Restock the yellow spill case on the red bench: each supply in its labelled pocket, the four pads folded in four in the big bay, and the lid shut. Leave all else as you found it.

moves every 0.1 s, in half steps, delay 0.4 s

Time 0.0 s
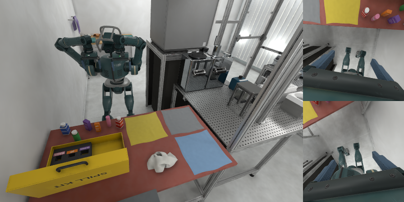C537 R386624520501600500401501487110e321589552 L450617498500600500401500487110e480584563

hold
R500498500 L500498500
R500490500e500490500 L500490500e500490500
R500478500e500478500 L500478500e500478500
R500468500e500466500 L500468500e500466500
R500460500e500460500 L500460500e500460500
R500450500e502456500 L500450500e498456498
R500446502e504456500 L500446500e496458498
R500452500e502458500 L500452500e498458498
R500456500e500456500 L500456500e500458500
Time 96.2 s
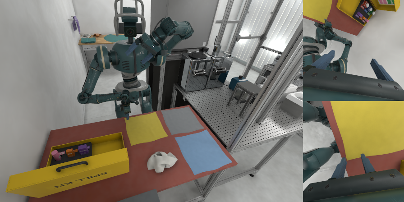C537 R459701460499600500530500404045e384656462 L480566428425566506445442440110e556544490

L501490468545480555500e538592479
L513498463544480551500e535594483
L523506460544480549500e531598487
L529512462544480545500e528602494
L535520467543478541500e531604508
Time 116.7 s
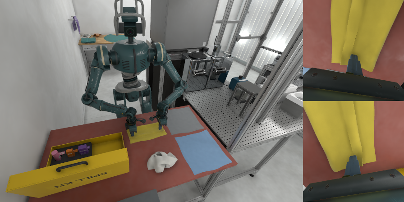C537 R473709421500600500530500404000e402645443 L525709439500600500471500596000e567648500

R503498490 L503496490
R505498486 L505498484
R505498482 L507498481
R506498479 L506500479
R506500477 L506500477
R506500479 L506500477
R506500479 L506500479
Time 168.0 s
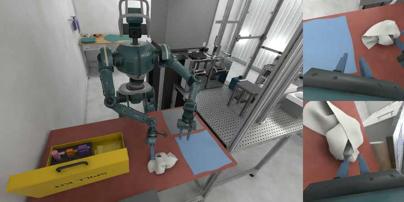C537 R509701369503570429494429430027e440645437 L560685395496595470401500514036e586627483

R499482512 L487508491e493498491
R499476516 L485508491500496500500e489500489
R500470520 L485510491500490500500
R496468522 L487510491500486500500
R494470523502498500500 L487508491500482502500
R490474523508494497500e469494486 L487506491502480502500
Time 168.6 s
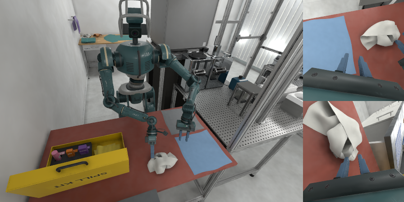C537 R509698371503570429494429430027e438645437 L558687394496595470401500514031e584627481

R484482521514490497500 L489506491502480500500
R480486520516488497500 L487504491502480500500
R479490518516488497500 L489504493502480500500
R479492518516488497500 L489504493500480502500
R479492518518488495500 L489506493500480502500
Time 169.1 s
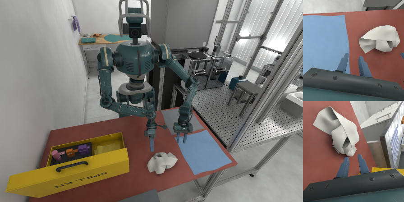C537 R508690377505572431495431428027e433645435 L555689392499595470400499500031e580629478

R478490520518488495500 L487506493502480500500
R477490518516488497500 L487506493502480500500
R477490518516488497500 L487506493502480500500
R479490518516488497500 L489506493502480502500
R478490520516488497500 L487504491500480502500
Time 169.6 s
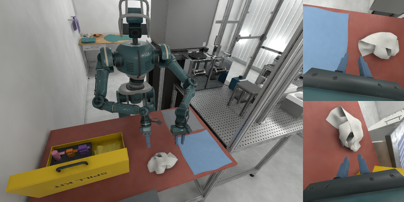C537 R502687382515581443501442418027e422644433 L552690389504596471402499482031e576630475

R478490520516488497500 L489504493500480500500
R478492520518488495500 L487506493502480500500
R477490518518488495500 L489506493502480500500
R477490518516488497500 L487506493502480500500
R478490520516486497500 L487506493502480500500
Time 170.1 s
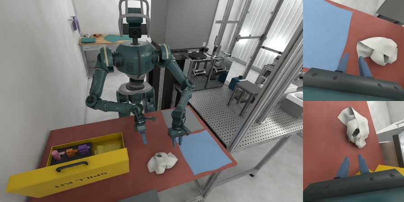C537 R497684387523587457509454412027e412642432 L549692387509596474407499464031e571631471

R478490520516486497500 L487506493500480502500
R476490520516488497500 L487506493500480502500
R478488520518488497500 L488506495502480500500
R476488520518488497500 L487506493502480500500
R474490520514490495500 L489508493502480500500
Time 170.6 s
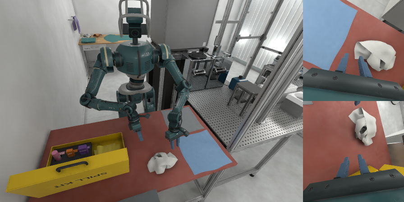C537 R491682392531591474518467407027e403640433 L545693386514597478415500447031e564631467

R474494524512490497500 L492510495502482502500
R474496522 L492514497500488500500
R474496520504498500500 L494520498500492500500
R477500518 L498522500
R481500516 L498520498
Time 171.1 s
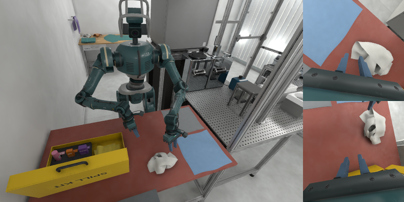C537 R484679398537593491527480406027e396638434 L542695384517597482426500432031e557631464

R485500513 L500518498
R489500509 L500512500
R494500504 L500506500
hold
hold
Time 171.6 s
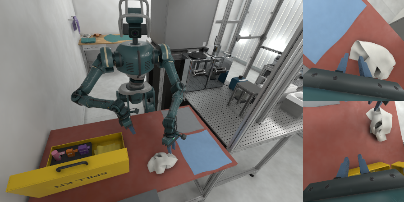C537 R478678403537593495529483406027e389637437 L541700383518597484431500428031e552632462

L500500500
L500502500
L498506498
L496512496
L494518495
L494522495
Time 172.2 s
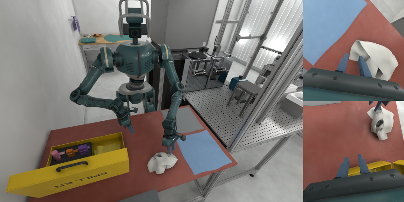C537 R476678404537593495529483406027e388637437 L541702383518597483431500428031e552632462

L494520496
L496516496
L498514498
L498512498
L500512500
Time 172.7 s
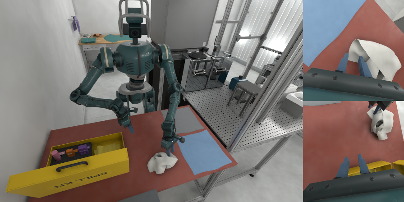C537 R476678404537593495529483406027e388637437 L540706382518597484431500428031e548633461

L500510500
hold
hold
hold
L498500498
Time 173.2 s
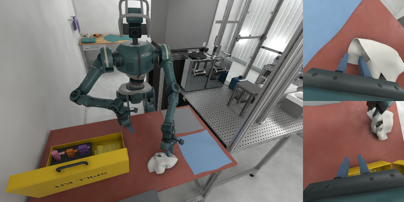C537 R476678404537593495529483406027e388637437 L539709382518597484431500428031e544633461

L496500496
L498502496
hold
L500504500
hold
hold
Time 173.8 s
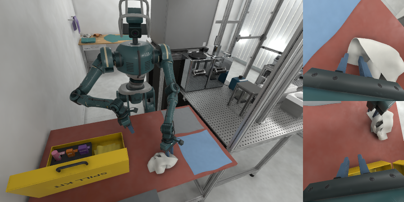C537 R476678404537593495529483406027e388637437 L539710381518597484431500428031e542633460

hold
L500504500500500500490
L500504500500500500490
L500504500500500500490
L500504502500500500490
L500504502500500500492
L500504502500500500494
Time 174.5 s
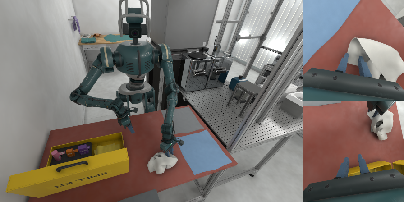C537 R476678404537593495529483406027e388637437 L539710381518597483431500428026e541632460

hold
hold
hold
hold
hold
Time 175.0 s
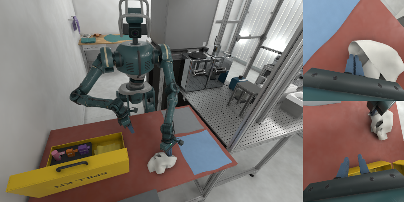C537 R476678404537593495529483406027e388637437 L539710381518597483431500428003e542632460

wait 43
L500496502
L500490504
L500482502
L500478502
L498470506500502500500e532492503
L501466510498504500500e545496508
L499462512498512498500e549498514
L495462516496518498500
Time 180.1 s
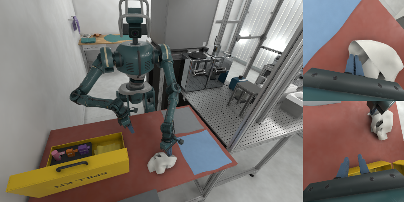C537 R476678404537593495529483406027e388637437 L539708382518597483431500428003e544633461

L496458520494524496500
L496458526494526496500
L496458528494526496500
L494458527494526496500
L494460527494526496500
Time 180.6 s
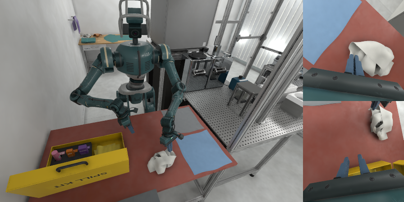C537 R476678404537593495529483406027e388637437 L538699384517596480425499434003e556632464

L494458527494526496500
L496458526496524496500
L494458525496526496500
L494458525494526496500e536480519
L494458527494526496500
